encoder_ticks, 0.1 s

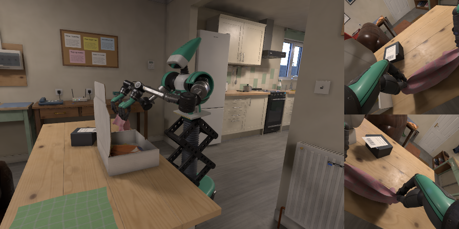R joints 48 24 -31 110 28 -98 39, 545 -111 923, -6 8 -99, 100 2 -5, 0, tips 15 41 124, 23 51 126, 8 50 126, -12 47 122, -27 49 109. L joints 77 42 -68 110 49 -82 63, 544 90 922, -5 -9 -100, -100 2 5, 0, tips 15 -38 125, 21 -51 126, 4 -50 125, -13 -47 122, -28 -49 110. Torso joints 218. Base. Camera 841 1266 1205, -47 -86 -21, -88 47 3
2598,2324,1698,3300,2364,929,2490,0,15,41,124,23,51,126,8,50,126,-12,47,122,-27,49,109,2927,2529,1279,3296,2609,1120,2763,0,15,-38,125,21,-51,126,4,-50,125,-13,-47,122,-28,-49,110,218,0,0,2048

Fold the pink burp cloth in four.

2633,2302,1697,3296,2380,873,2497,0,20,79,103,18,27,114,5,38,120,-12,47,122,-28,49,109,2945,2542,1300,3300,2657,1087,2741,0,20,-76,104,19,-29,115,5,-41,119,-13,-47,122,-28,-50,109,218,0,0,2048
